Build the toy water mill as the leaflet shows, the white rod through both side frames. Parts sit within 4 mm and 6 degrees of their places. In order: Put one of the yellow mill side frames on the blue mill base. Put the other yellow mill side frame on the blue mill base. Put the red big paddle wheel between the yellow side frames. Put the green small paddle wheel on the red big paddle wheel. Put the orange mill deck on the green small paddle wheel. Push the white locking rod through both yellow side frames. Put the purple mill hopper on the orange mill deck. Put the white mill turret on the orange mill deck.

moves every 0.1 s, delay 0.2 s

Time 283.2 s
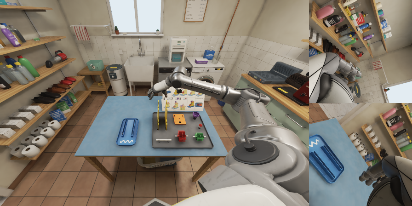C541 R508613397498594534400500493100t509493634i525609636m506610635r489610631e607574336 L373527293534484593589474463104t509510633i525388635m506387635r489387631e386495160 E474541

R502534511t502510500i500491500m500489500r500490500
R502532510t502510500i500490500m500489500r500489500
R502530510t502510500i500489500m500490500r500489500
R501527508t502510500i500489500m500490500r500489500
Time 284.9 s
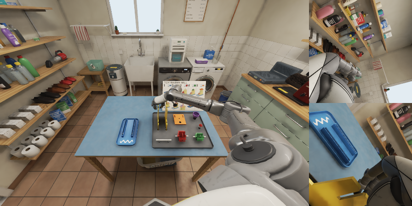C541 R509649408498594534400500494024t515531634i525570635m507571635r489573631e598592335 L373527292534484593589474463104t509510633i525388635m506387635r489387631e386495160 E474541

Rt501504500i500497500m500496500r500495500
Ri500496500m500495500r500495500
Rt500503500i500496500m500495500r500495500
Rt500503500r500495500
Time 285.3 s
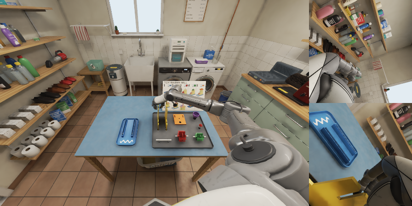C541 R509649408498594534400500494018t516533634i525568635m507567635r489568631e598592335 L373527292534484593589474463104t509510633i525388635m506387635r489387631e386495160 E474541

Rt500503500i500496500m500495500r500495500
Rt500503500i500496500m500495500r500495500
Rt500503500i500496500m500495500r500495500
Rt501503500i500495500m500495500r500495500
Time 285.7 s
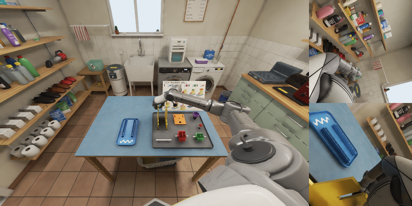C541 R509649408498594534400500494009t516537634i525563635m507561635r489562631e598592335 L373527292534484593589474463104t509510633i525388635m506387635r489387631e386495160 E474541

Rt501504500i500496500r500496500
Rt500499500i500495500m500500499
Rt501506498i499498499m500498499r500496500
Rt501513496i498496498m499496498
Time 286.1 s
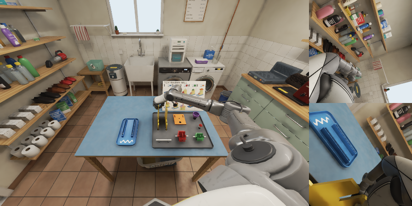C541 R509649408498594534400500494003t516538635i525558636m507557636r489556632e598592335 L373527292534484593589474463104t509510633i525388635m506387635r489387631e386495160 E474541

R500498500t502519494i498494497m499494498r500497499
R500491500t502518494i499493497r500496498
R500482499t502517494i499492497m500494497r500495498
R501473499t501517494
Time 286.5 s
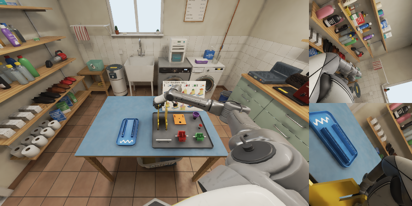C541 R509648408498594534400500494001t517539634i524557635m506556636r489555632e598592335 L373527293534484593589474463104t509510633i525388635m506387635r489387631e386495160 E474541

R499468498t501517494
R490466497t501517494
R478470495499500500500t501517494i498491496
R463481493t501517494
